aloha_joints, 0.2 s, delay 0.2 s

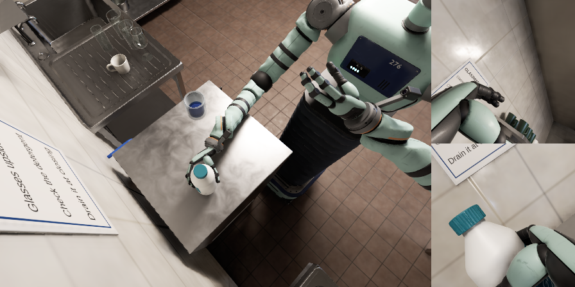R joints 37 15 -9 75 33 -28 89, 683 -131 1202, 57 82 -12, 82 -57 0, 63, tips 12 -9 103, 18 67 105, 4 66 106. L joints 80 52 -56 117 -30 -27 -148, 408 -54 1550, -19 -95 23, -89 6 -45, 78, tips 13 6 104, 18 -84 105, 3 -85 105. Torso joints 440. Camera 738 34 1891, -23 -31 -92, -73 68 -4
[1.399, 0.911, -0.980, 2.051, -0.525, -0.469, -2.591, 0.97, 0.013, 0.006, 0.104, 0.018, -0.084, 0.105, 0.003, -0.085, 0.105, 0.653, 0.256, -0.153, 1.315, 0.575, -0.489, 1.547, 0.79, 0.012, -0.009, 0.103, 0.018, 0.067, 0.105, 0.004, 0.066, 0.106, 0.440]

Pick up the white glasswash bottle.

[1.378, 0.959, -0.931, 1.771, -1.032, 0.036, -2.660, 0.80, 0.013, -0.008, 0.106, 0.018, -0.075, 0.106, 0.003, -0.079, 0.105, 0.512, 0.257, -0.188, 1.666, 0.638, -0.702, 1.627, 0.60, 0.011, -0.001, 0.104, 0.017, 0.044, 0.101, 0.004, 0.050, 0.102, 0.440]
